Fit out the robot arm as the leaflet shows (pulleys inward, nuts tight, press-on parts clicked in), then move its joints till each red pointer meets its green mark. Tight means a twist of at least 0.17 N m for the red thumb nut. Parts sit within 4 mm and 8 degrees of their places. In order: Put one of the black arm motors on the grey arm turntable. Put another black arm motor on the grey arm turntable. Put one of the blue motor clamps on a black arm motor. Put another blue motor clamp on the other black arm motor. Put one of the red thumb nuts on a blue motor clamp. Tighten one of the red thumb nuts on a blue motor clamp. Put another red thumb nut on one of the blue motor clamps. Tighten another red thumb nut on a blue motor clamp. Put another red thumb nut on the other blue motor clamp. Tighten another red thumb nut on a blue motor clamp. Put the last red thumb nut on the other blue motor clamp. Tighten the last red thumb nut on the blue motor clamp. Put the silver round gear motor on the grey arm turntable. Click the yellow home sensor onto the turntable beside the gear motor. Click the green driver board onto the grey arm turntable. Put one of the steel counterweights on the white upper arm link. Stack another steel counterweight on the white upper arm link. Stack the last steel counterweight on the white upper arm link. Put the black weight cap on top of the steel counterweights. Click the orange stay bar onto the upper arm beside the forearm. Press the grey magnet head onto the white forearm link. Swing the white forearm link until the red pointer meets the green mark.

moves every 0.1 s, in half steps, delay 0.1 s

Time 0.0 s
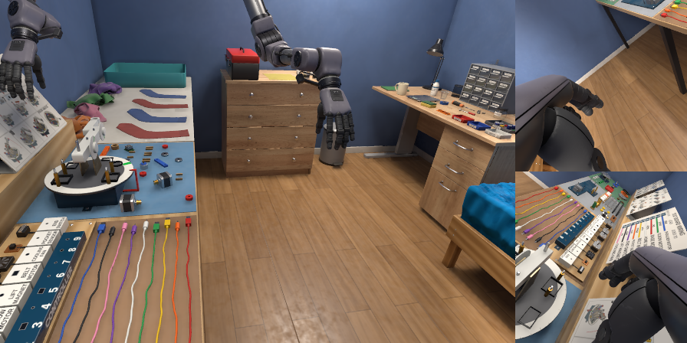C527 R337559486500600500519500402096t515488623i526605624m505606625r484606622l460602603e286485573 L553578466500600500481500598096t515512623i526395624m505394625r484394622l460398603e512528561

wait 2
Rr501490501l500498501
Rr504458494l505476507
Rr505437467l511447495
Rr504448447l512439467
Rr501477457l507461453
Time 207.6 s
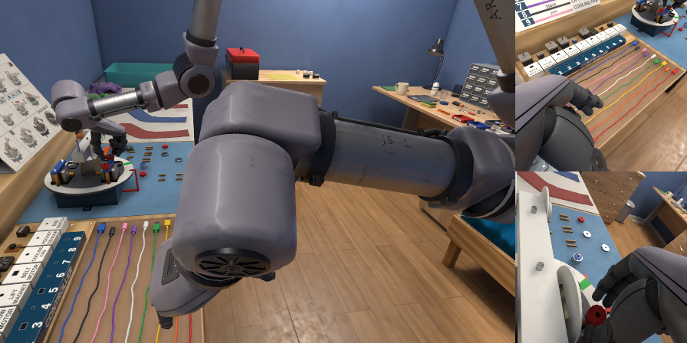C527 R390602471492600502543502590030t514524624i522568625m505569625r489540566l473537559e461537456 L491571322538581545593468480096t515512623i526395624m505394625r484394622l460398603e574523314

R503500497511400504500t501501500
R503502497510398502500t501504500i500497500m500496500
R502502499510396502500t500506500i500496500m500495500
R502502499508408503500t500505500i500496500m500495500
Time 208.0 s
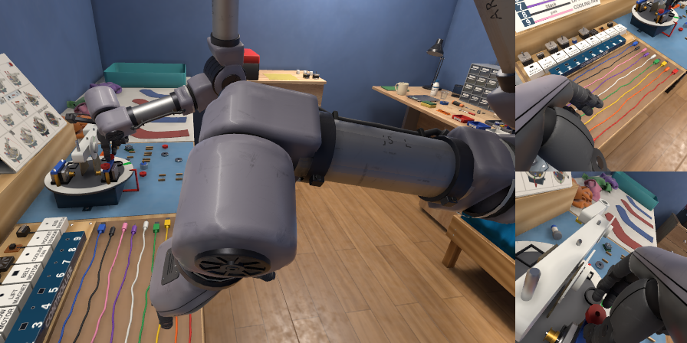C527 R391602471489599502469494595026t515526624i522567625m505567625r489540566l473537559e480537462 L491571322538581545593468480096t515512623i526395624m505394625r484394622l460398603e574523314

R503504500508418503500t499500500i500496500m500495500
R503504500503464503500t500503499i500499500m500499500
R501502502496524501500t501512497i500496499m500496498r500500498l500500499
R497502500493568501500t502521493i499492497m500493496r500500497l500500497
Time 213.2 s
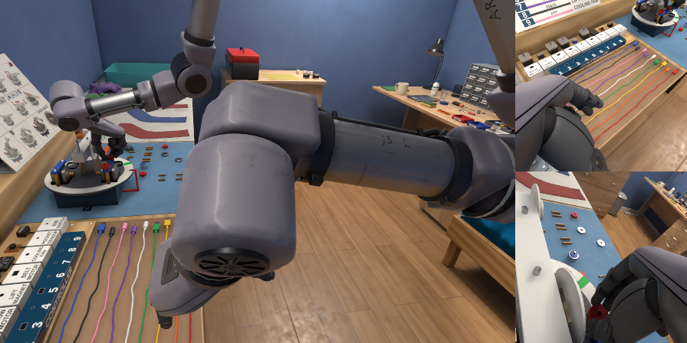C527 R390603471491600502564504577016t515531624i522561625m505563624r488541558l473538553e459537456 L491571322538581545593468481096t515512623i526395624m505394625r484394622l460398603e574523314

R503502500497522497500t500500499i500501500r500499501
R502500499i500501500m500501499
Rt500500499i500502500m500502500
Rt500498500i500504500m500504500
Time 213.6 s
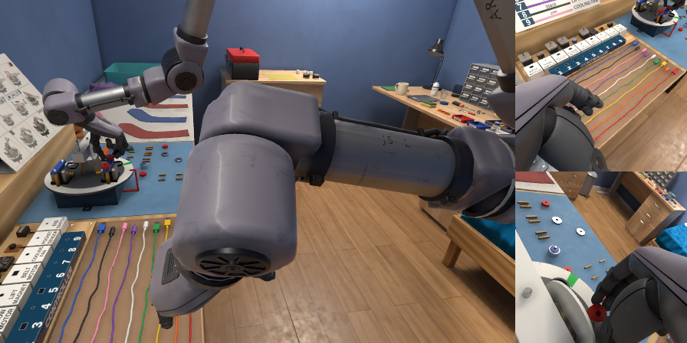C527 R391603471493600501576504565020t515528624i522563625m505564624r489540560l473538555e454535456 L491571322538581545593468481096t515512623i526395624m505394625r484394622l460398603e574523314

R500500500500494500500t500497500i500505500m500503500
R500498500503468500500i500502500m500501500
R502496499504440502500t500498500i500501500r500500502l500500502
R503498497507418502500i500501501m500500501r500500504l500499503
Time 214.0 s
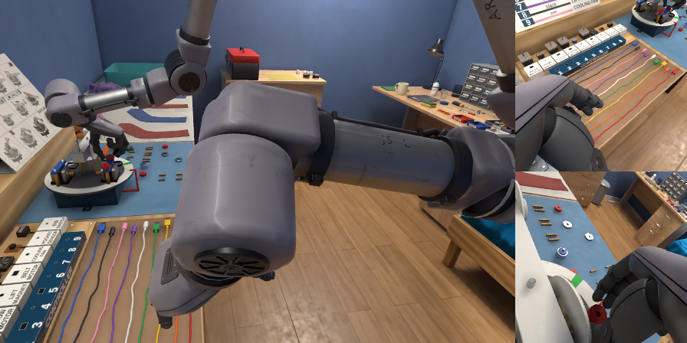C527 R391602471493600501564503577026t515526624i522567625m505567624r489540560l473538555e456535456 L491571322538581545593468480096t515512623i526395624m505394625r484394622l460398603e574523314

R502498499511404504500m500501501r500500505l500499504
R502500499511398504500r500500504
R502500499511398504500t500501501i500498500m500499501r500500503l500500502
R500500500511398504500t500504501i500495500m500496501
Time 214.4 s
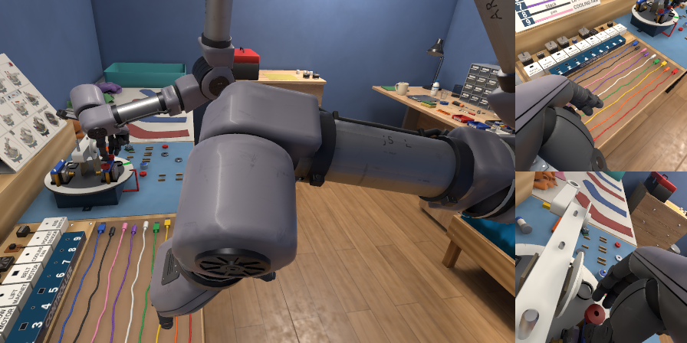C527 R391602471490599502498497600028t515525624i522568626m505568625r489540565l473537559e473538458 L491571322538581545593468480096t515512623i526395624m505394625r484394622l460398603e574523314

R502500499508402503500i499494500m500495500
R502502499508412503500t500506500m500495500
R500504500505436503500t500504499i500498499m500498499
R499504498498492501500t501512497i500494498m500495498r500500498l500501498
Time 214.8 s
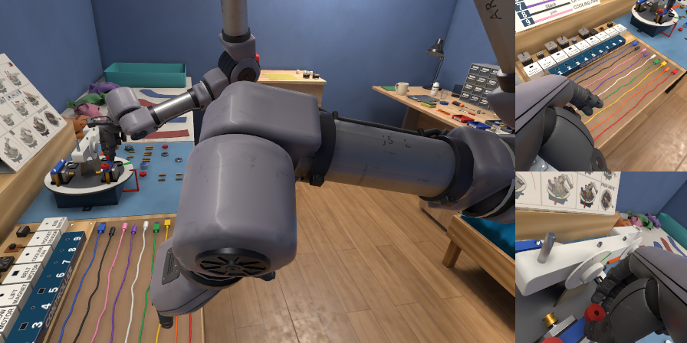C527 R391602471488599502440491579020t515529625i522564626m505563626r489540566l473537559e488534469 L491571322538581545593468480096t515512623i526395624m505394625r484394622l460398603e574523314

R500502500493548501500t501518494i499491497m500492496r500500497l500500497
R499502498492580499500t501517494m500493497
R498502501490598498500t502517495i499490497m500492497r500500497l500500498
R498500501490602498500t502516495r500500497l500500498
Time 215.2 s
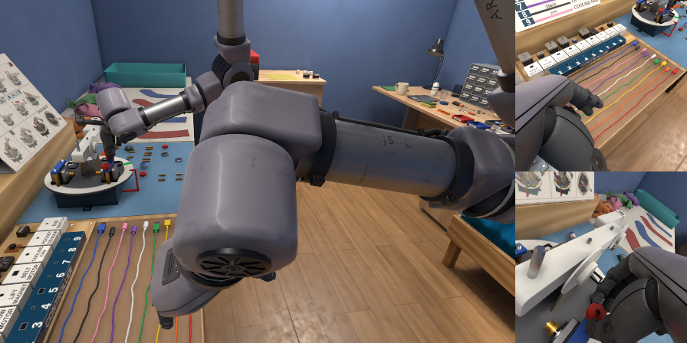C527 R391603471488599502468495595016t515531624i522563625m505562625r489540563l473537557e485536465 L491571322538581545593468481096t515512623i526395624m505394625r484394622l460398603e574523314

R498500501490602498500l500500498
R498502501490600498500i499492498r500500497l500500498
R500500503489598496500t502512497i500495499m500496499r500500498
R500500503490588495500t501504499i500499500m500499500r500500501l500500501
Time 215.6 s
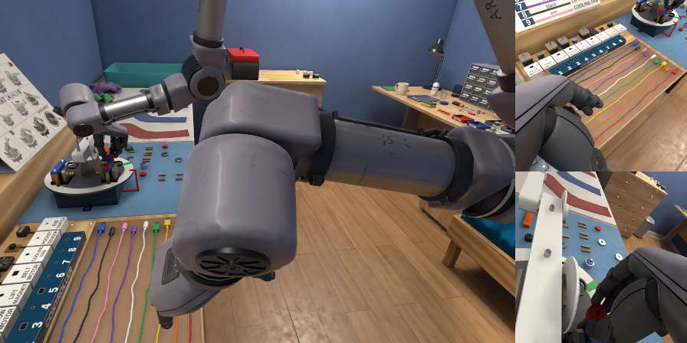C527 R391603471490600502542502591016t514530624i522562625m505561624r489540560l473538554e466538456 L491571322538581545593468481096t515512623i526395624m505394625r484394622l460398603e574523314

R501500502495566497500t501500500i500501500m500501500
R500496500499508498500t501500500
R500496500504454499500t501500500i500501500m500501500
R500498500508420501500i500501500m500501500
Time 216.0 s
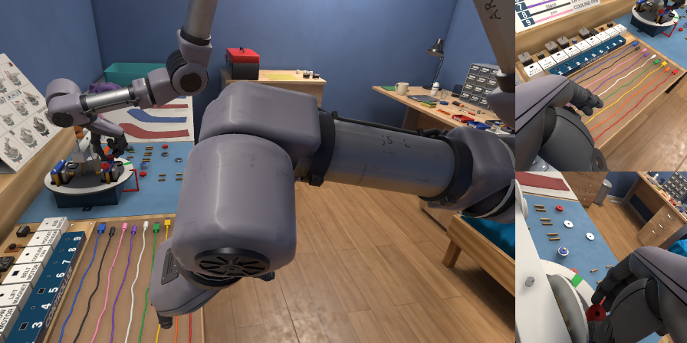C527 R391602471493600501563504577020t515528625i522564625m505563625r489540561l473538555e456536456 L491571322538581545593468481096t515512623i526395624m505394625r484394622l460398603e574523314

R500498500510404502500t499497499i500504500m500504500
R502500499511398504500t499496499m500504500
R502500499511400504500t500501500i500497500m500498501r500500505l500500504
R502500499510398502500t501507500i500497500m500498500
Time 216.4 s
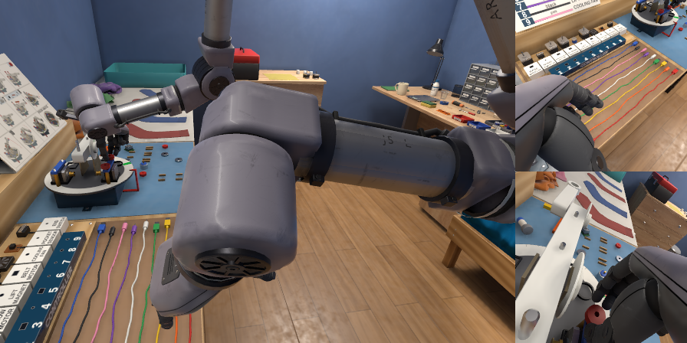C527 R391602471490599503498497600026t515525624i522567625m505566625r489540561l473538556e473538458 L491571322538581545593468480096t515512623i526395624m505394625r484394622l460398603e574523314

R503500500508400503500t502517496i499493498m500493498r500500501l500500501
R503504500507414505500t500501500i500499500m500499500r500500501l500500501
R501506502505440503500t499505499i500497500m500498500
R498504501500494503500t500513496i499492498m500494498r500500499l500500499
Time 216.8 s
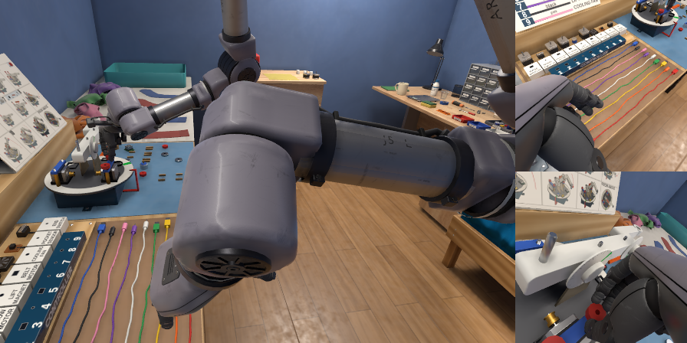C527 R391603471487599502435490576019t516530624i522564625m505563625r489540565l473537559e488534469 L491571322538581545593468481096t515512623i526395624m505394625r484394622l460398603e574523314

R497502500493552501500t501524492i499487496m500490496r500500497l500500497
R497500500490588498500t502523492m500491496
R498500501490604498500t504521493r500500497l500500498
R498500501490610498500t504520494i499490497m500492497r500500497l500500498
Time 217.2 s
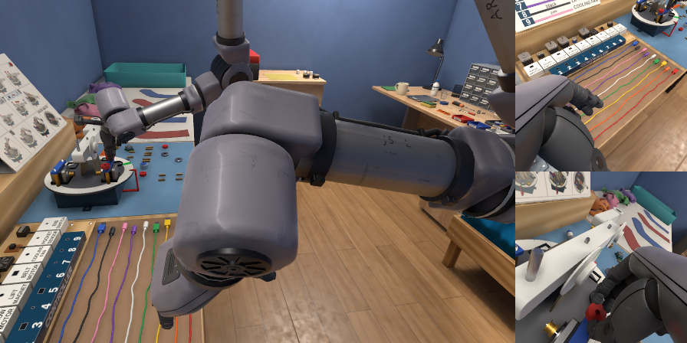C527 R391603471488599502472495596016t513531624i522562625m505561624r489540563l473537556e484536464 L491571322538581545593468481096t515512623i526395624m505394625r484394622l460398603e574523314

R498500501489610496500t504519494i499491497m500493497l500500498
R498500501489612496500t504518494i499492497m500495498r500501497l500500498
R498500501490604498500t503512497i500495499m500497499r500500498
R498500501492580497500t501504499i500499500m500499500r500500501l500500501
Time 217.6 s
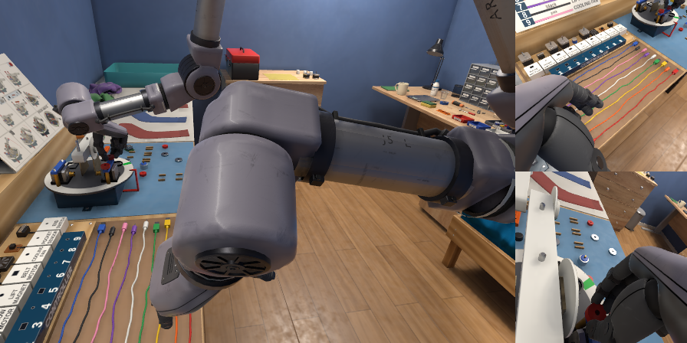C527 R391603471491600502542502591016t514530624i522562625m505560624r489540560l473537554e464537456 L491571322538581545593468481096t515512623i526395624m505394625r484394622l460398603e574523314

R500498503495548497500t499500500i500501500m500501500
R500500503496524498500t500500499
R498500501499508498500t501500500i500501500
Ri500502500m500501500
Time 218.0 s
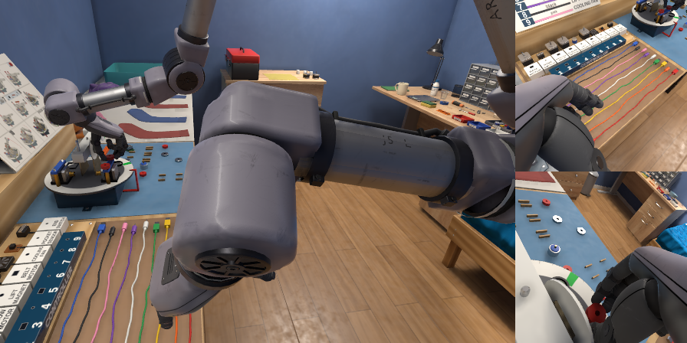C527 R391603471493600501576505565020t513528624i522563625m505562624r489540560l473537555e454535457 L491571322538581545593468481096t515512623i526395624m505394625r484394622l460398603e574523314

Rt501498500i500504500m500503500
Rt501496500i500505500m500506500r500500502l500500502
Rt502496499r500500504l500500503
R500500500501494502500t501499500m500504501r500500504l500500503
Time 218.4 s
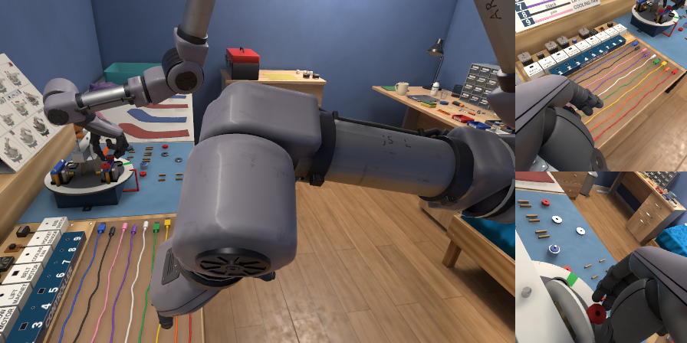C527 R391603471493600501576505565025t514526624i522567625m505565624r489540561l473537555e454535456 L491571322538581545593468481096t515512623i526395624m505394625r484394622l460398603e574523314

R500496500504468502500r500500503l500500502
R500494500506440500500l500500502
R502498499508418501500r500500501
R502500499510404502500
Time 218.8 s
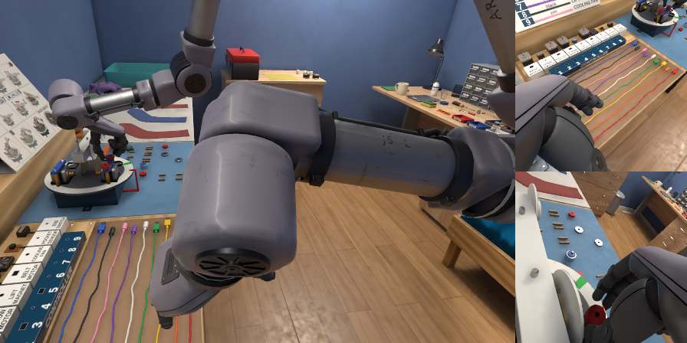C527 R390602471492600502551503586029t515524624i522569625m505569625r489540565l473537559e459536456 L491571322538581545593468480096t515512623i526395624m505394625r484394622l460398603e574523314

R503502497511400504500
R502500499511396504500t500502500i500499500m500498500
R502500499510400502500t500505500i500496500m500495500
R500500500511402504500t500505500
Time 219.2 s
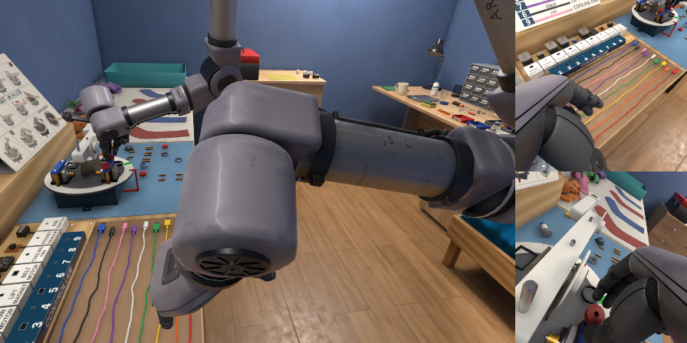C527 R391602471490599502478495597028t515525624i522568625m505568625r489540566l473537560e478538460 L491571322538581545593468480096t515512623i526395624m505394625r484394622l460398603e574523314

R503504500508414503500t500505500i500496500m500495500
R503506500505436503500t500500499m500499500
R501504502498496501500t500508498i500497499m500497499r500500499l500500499
R498502501493548501500t501518494i499493497m500493496r500500497l500500497
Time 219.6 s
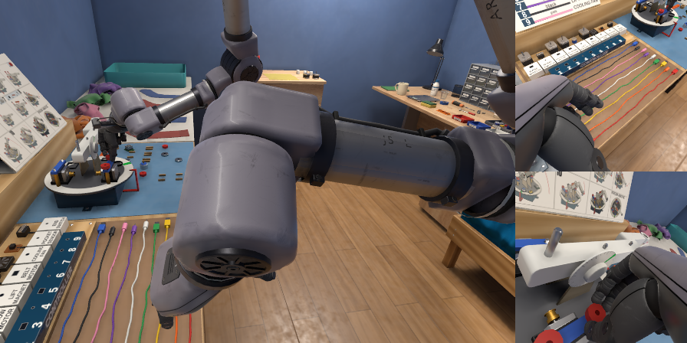C527 R391603471487599502432489572020t515528625i522564625m505563625r489540566l473537560e490533471 L491571322538581545593468481096t515512623i526395624m505394625r484394622l460398603e574523314

R496500498493564501500t503527490i499488496m500489495
R497500500494562500500t505527490i499488496m500489495r500500497
R498498501494558500500t506527490i499488496m500488495r500500497l500500498
R497498503494558500500i499488496l500500498
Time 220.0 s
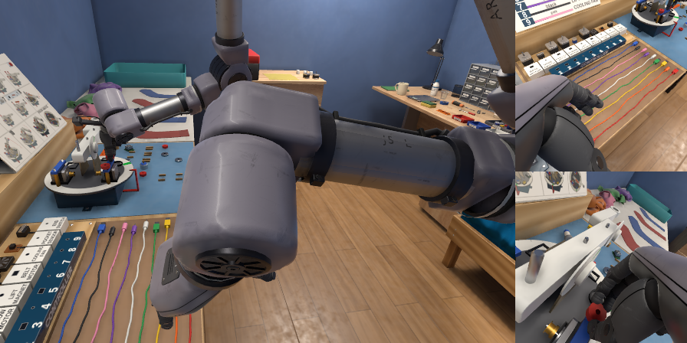C527 R391603471488599502471494595016t513531623i522563624m505562624r489540562l473537557e483537463 L491571322538581545593468481096t515512623i526395624m505394625r484394622l460398603e574523314

R497500503494554500500t506525490m500489495r500500497l500500498
R500498503494556500500t506524491i499490497m500490496r500501497l500500498
R500498503493556498500t507522492i499491497m500491496l500501498
R500500503495554497500t507520493i499492498m500492497r500501498l500501498
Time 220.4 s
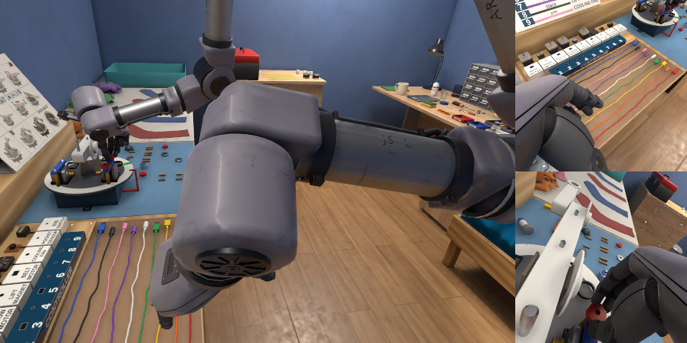C527 R391603471489599502512499599016t512531624i522562624m505561624r488541558l473537554e474538458 L491571322538581545593468481096t515512623i526395624m505394625r484394622l460398603e574523314

R500500503495556497500t508519494i499493498m500493497r500501498l500501498
R500500503495556497500t508518494
R501500502494554500500t508517494i499494498r500501499l500501499
R500498503494554500500t506512497i500496499m500496499
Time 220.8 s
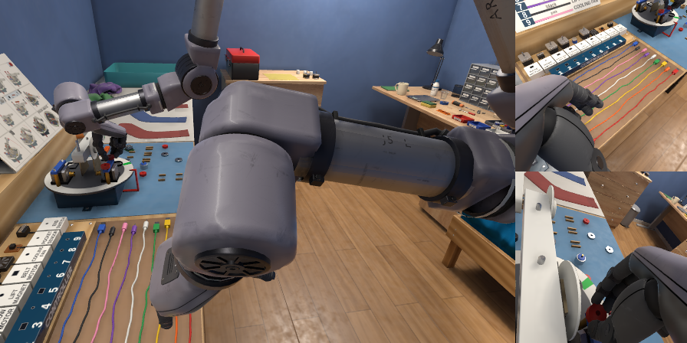C527 R391603471492600502551503586016t512531624i522563625m505561624r488542556l473539552e463537456 L491571322538581545593468481096t515512623i526395624m505394625r484394622l460398603e574523314

R498498504496548498500t502503499i500498499m500499500
R497498505496532498500t500499500i500501500m500502500r500499501l500499501
R498494504500488500500m500502500
R497492503507446502500t502500500m500502500
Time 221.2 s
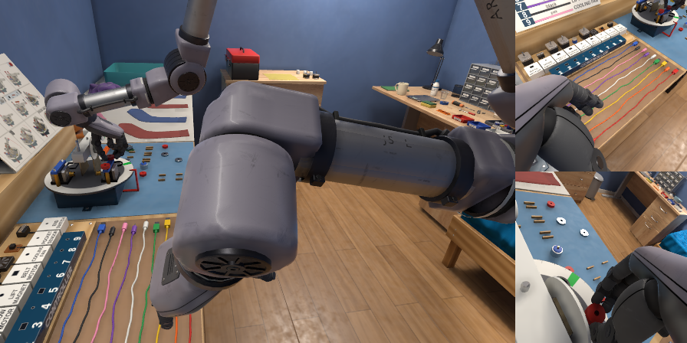C527 R391603471493600501572505570019t510528624i522563624m505562624r488542557l473539552e455535456 L491571322538581545593468481096t515512623i526395624m505394625r484394622l460398603e574523314

R500498500510418502500t502500500i500502500m500502500
R502500499510402502500t501498500i500504500m500504500
R502502499510400502500t500496500
R502502499510400502500t503500500i500500501m500499501r500499509l500499507
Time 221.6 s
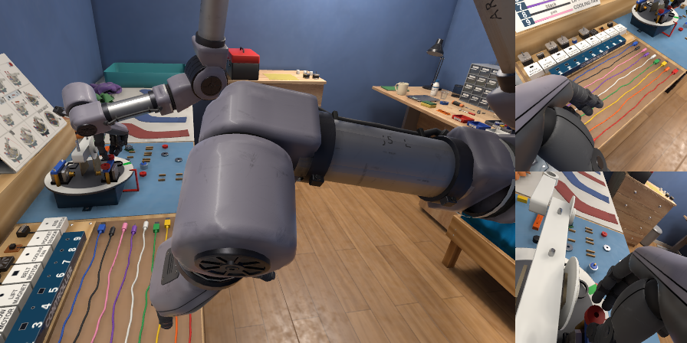C527 R391602471491600502526500597022t512528624i522565624m505564624r488541557l473538552e468538457 L491571322538581545593468480096t515512623i526395624m505394625r484394622l460398603e574523314

R502500499511398504500t503500500i500498501
R502500499511400504500i500497501m500497501
R502502499508412503500i500495500m500496500
R502504499505430503500t500503500i500498500m500499500
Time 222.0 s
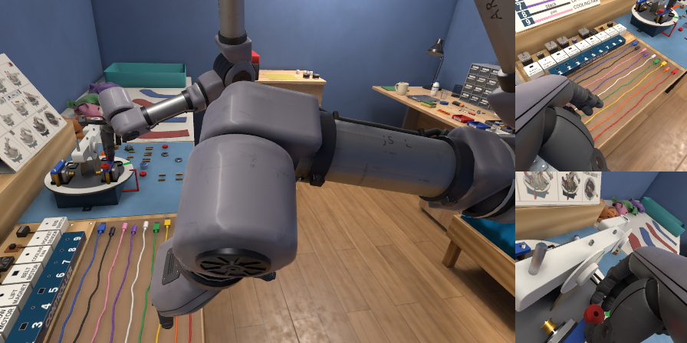C527 R391602471488599503453492588023t515526624i522565626m505564625r489540565l473537559e486535466 L491571322538581545593468480096t515512623i526395624m505394625r484394622l460398603e574523314

R502502499501474502500t501514497i499493498m500494498r500500498l500501498
R500502497497516503500t502526492i499488496m500489495r500500497l500500497
R497500497496536501500t503532487i499483493m500486493
R499500498494544500500t504527490i499485494m500488494r500500497l500500498
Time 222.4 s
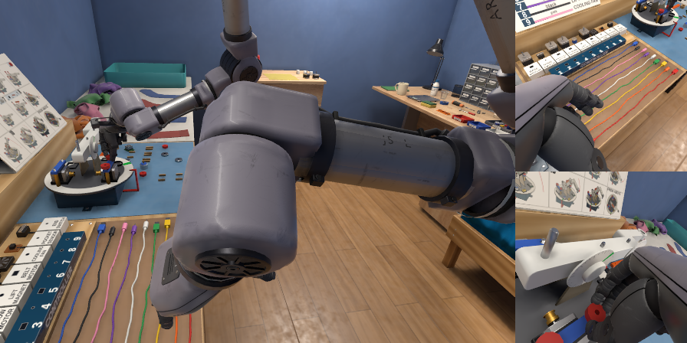C527 R391603471487599502438490578017t514530624i522562625m505561625r489540564l473538557e490533471 L491571322538581545593468481096t515512623i526395624m505394625r484394622l460398603e574523314

R497500500494546500500t505528488i499484493m500487493r500500497l500500498
R500500500496548498500t506524491i499487495m500489495l500500498
R501500502496548498500t508525491r500500497l500500498
R501500502496546498500t509525491m500488495l500501498
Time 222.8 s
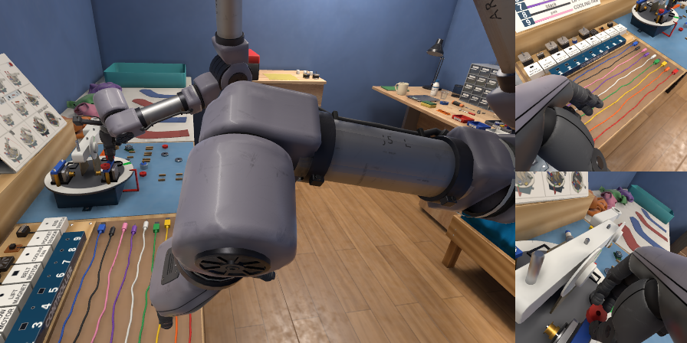C527 R391603471488599502468494595015t510531623i522561625m505561624r489540560l473538555e484536464 L491571322538581545593468481096t515512623i526395624m505394625r484394622l460398603e574523314

R501500502496540498500t510524491m500489495r500501497l500501498
R497498500497532500500t510523492i499488496m500492496l500501498
R499498498500520500500t511521492i499489496r500501498l500501498
R497498500500506500500t511521493i499490497m500493497r500501499
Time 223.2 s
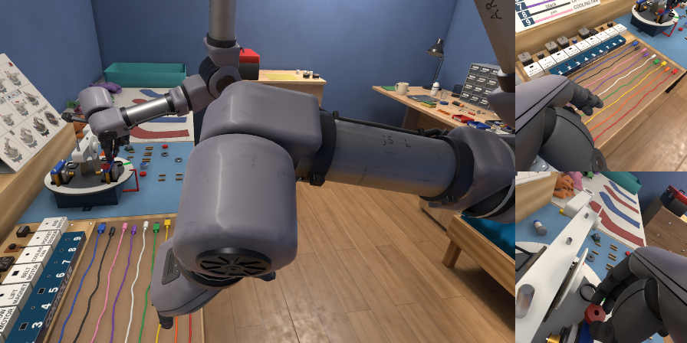C527 R391603471489599502493497600014t510531623i522561625m505559624r488541557l473539553e477538460 L491571322538581545593468481096t515512623i526395624m505394625r484394622l460398603e574523314

Rt511520494r500501499l500501499
R497498500t512519494r500501499l500501499
R497498500500506500500m500493497
R497500500497528500500
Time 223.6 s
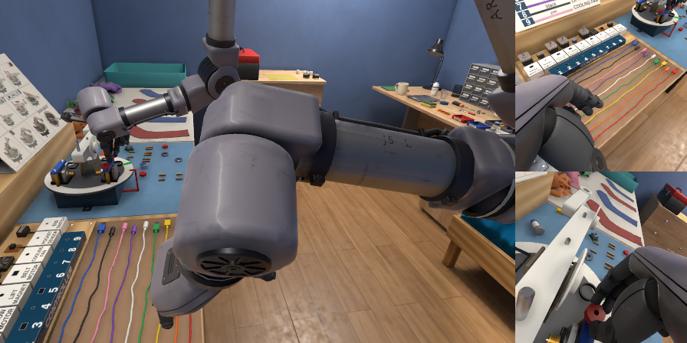C527 R391603471489599503496497600015t511531623i522562625m505559624r488542556l472540551e476538459 L491571322538581545593468481096t515512623i526395624m505394625r484394622l460398603e574523314

R496500501494550500500t511518493m500494497
R496498501494560500500t511518494i499490497
R496498501494556500500t512519493
R494498502497532500500t512521492i499489496m500494497
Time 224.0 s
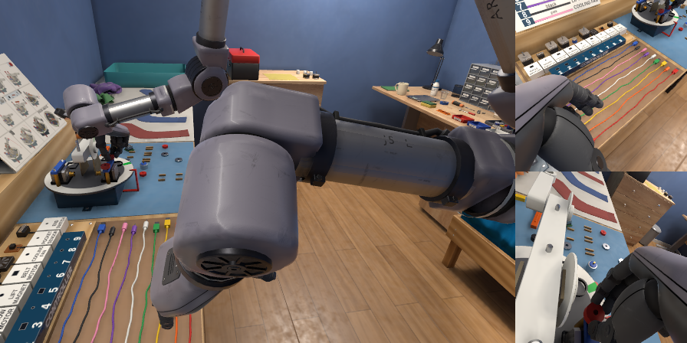C527 R392603471491600502531501595015t512531623i522562625m505559623r488543556l472540550e468538456 L491571322538581545593468481096t515512623i526395624m505394625r484394622l460398603e574523314

Rt513522492i499488495
R494498502500504500500
Rt513523491i499487495
R495498504498506501500t513525490i499486495m500493497
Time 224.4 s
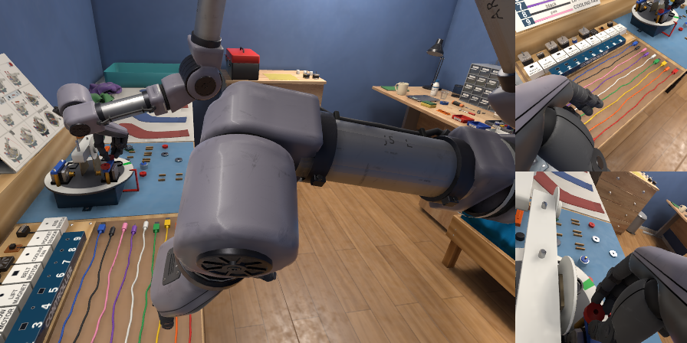C527 R391603471492600502540501592015t512531623i522562625m505558623r488543556l472540550e465538455 L491571322538581545593468481096t515512623i526395624m505394625r484394622l460398603e574523314

R495498504497522500500t514525490
R495498504497540500500
R494498505496546501500
R494498505496544501500
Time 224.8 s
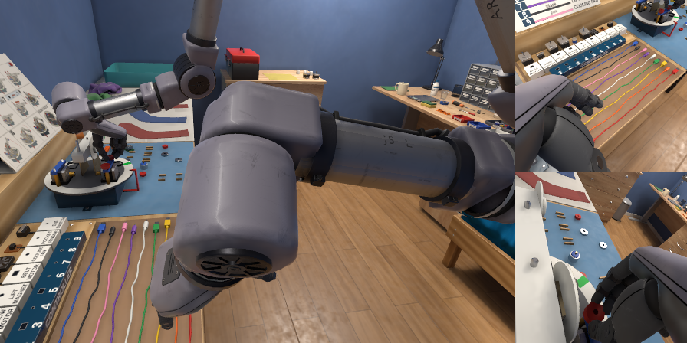C527 R392603471492600502557503582014t512531623i522562625m505557623r488543556l472540550e461537455 L491571321538581545593468481096t515512623i526395624m505394625r484394622l460398603e574523314

R492496507497526500500t515524491m500497499
hold
Rt514522492m500499500
Rt514521492m499500500
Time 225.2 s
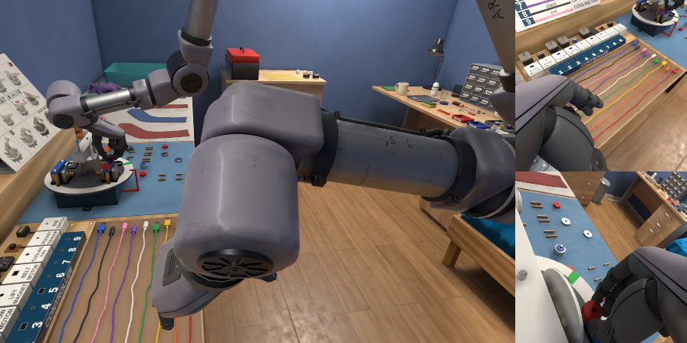C527 R392603470493600501569504573012t513532623i522563625m505556623r488543556l472540550e457536456 L492571321538581545593468481096t515512623i526395624m505394625r484394622l460398603e574523314

Rt510514495i499490497
Rt503504499i500497499
Rt500499500i500501500
Rm500501500
Rt502500500i500501500
Rt503500500i500501500m500501500
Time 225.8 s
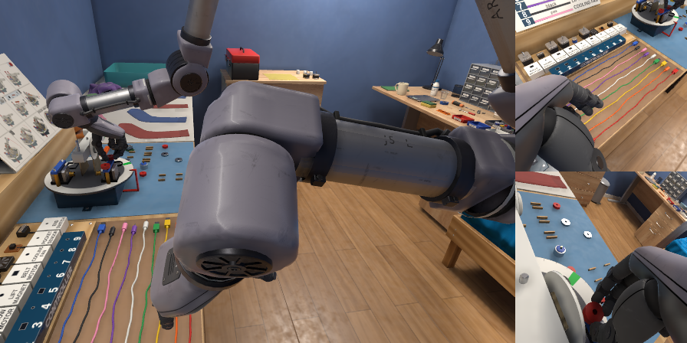C527 R392603470493600501569504572016t510530623i522564625m505557623r488543556l472540550e456536456 L491571321538581545593468481096t515512623i526395624m505394625r484394622l460398603e574523314

Rt503498500i500504500m500503500
R495498507501500502500t504495500i501506500m500510500r500499503l500499503
Rt505495500m500512501r500498506l501498505
Rt503497501i500502500m500512502r500498508l501498506
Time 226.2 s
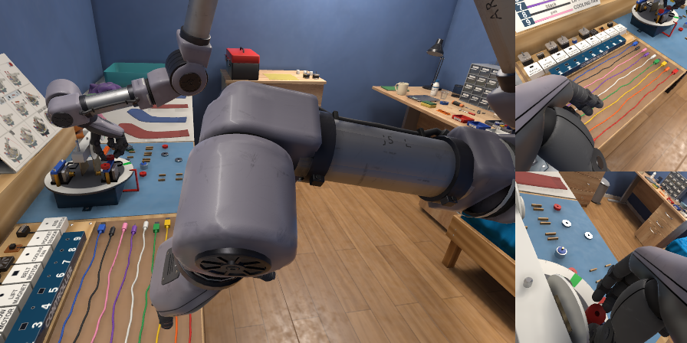C527 R391603471493600501569504572023t513527623i522568625m505561623r488542556l472540551e456536456 L491571322538581545593468481096t515512623i526395624m505394625r484394622l460398603e574523314

R502498499t501499501m500504502l500499505
R502488499m500500501r500499504l500500504
R500480500
R498486501r500500502
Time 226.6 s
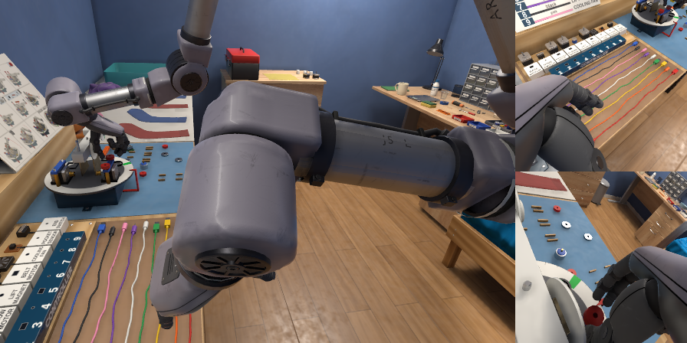C527 R391601471493600501569504572031t515524624i523570625m505570625r489540565l473538558e456535457 L491571322538581545593468481096t515512623i526395624m505394625r484394622l460398603e574523314

Rm500499500
hold
hold
R518498490499484498500t500498500i500503500m500503500
R538498483499466496500
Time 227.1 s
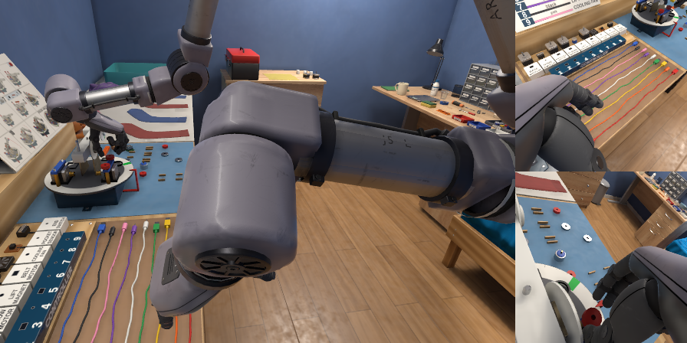C527 R391600471493600501569504572031t515524624i523570625m505569625r489540566l473538559e457535457 L491571322538581545593468481096t515512623i526395624m505394625r484394622l460398603e574523314

R559510486500452494500
R569520494500442494500t500499500
R579532500502436493500
R585538506503436495500
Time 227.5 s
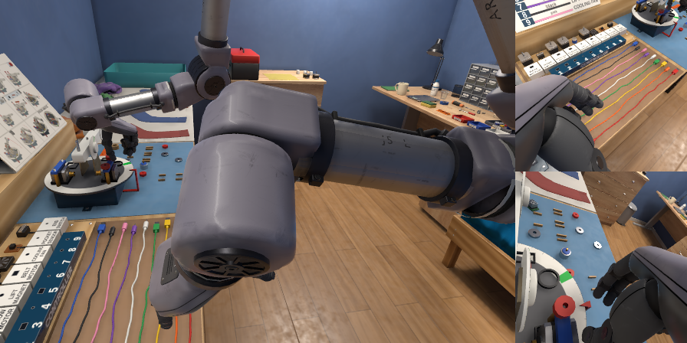C527 R402601469496600499541502591035t515522624i523572625m505572625r489540566l473538559e473538458 L491571322538581545593468480096t515512623i526395624m505394625r484394622l460398603e574523314

R586544510503438497500
R587550512503438497500
R583552507503438500500
R576554506501438502500
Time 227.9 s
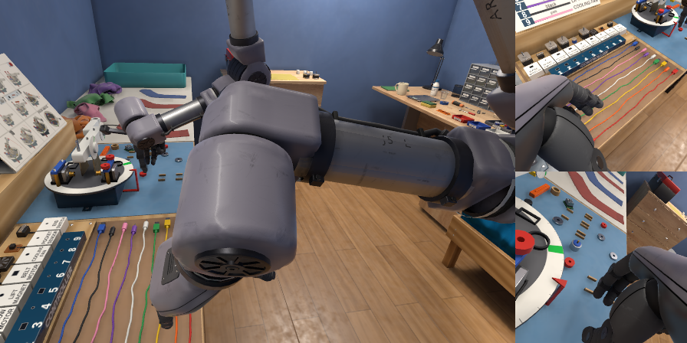C527 R421611471500600501493499600036t515522624i523572625m505572625r489540566l473538559e498535461 L491571322538581545593468480096t515512623i526395624m505394625r484394622l460398603e574523314

R572554504501440502500
R565552499503444503500
R549540495500456503500
R534528497498468501500
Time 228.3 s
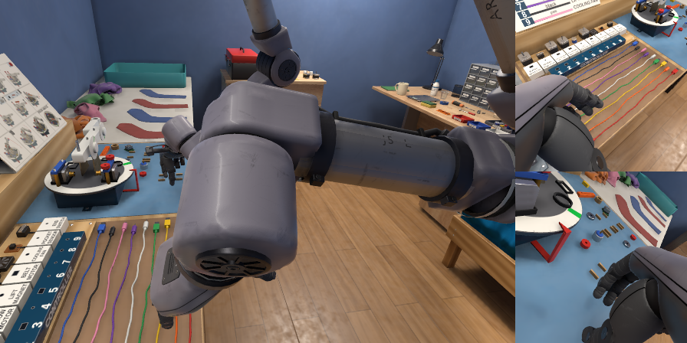C527 R435621472499600503454497589036t515522624i523573625m505572625r489540566l473538559e515529463 L491571322538581545593468480096t515512623i526395624m505394625r484394622l460398603e574523314

R516514500498484501500
hold
hold
hold
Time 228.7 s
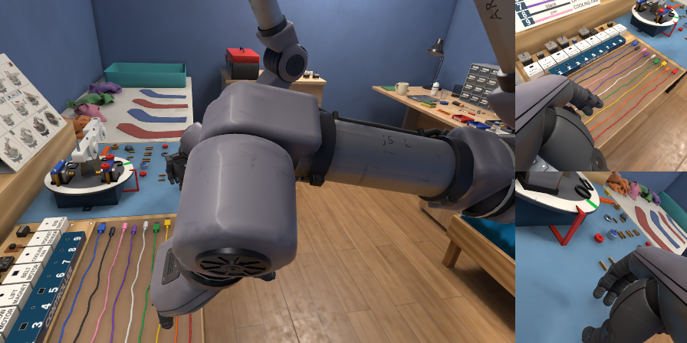C527 R441626471498600503437496578036t515522624i523573625m505572625r489540566l473538559e519526464 L491571322538581545593468481096t515512623i526395624m505394625r484394622l460398603e574523314

B500499501
R500500500 B498493505
B495482514
B493468524
